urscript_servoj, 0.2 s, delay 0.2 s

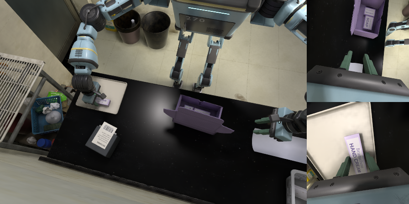R joints 102 55 -90 68 86 -75 -79, 569 -465 25, 0 0 -100, 100 4 0, 45. L joints 114 56 -81 84 110 -85 -66, 557 305 200, -2 -42 -91, -100 7 0, 35. Torso joints 389. Base. Camera 845 -9 941, -35 -16 -92, -28 96 -5
servoj([1.7861, 0.9615, -1.5658, 1.1948, 1.5068, -1.3027, -1.3736]) # right
rq_move(151) # right
servoj([1.9837, 0.9741, -1.4066, 1.4706, 1.9116, -1.4782, -1.1470]) # left
rq_move(175) # left
set_torso([0.389])
set_base([0.000, 0.000, 0.0000])

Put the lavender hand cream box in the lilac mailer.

rq_move(165) # right
set_base([0.000, 0.000, 0.0003])
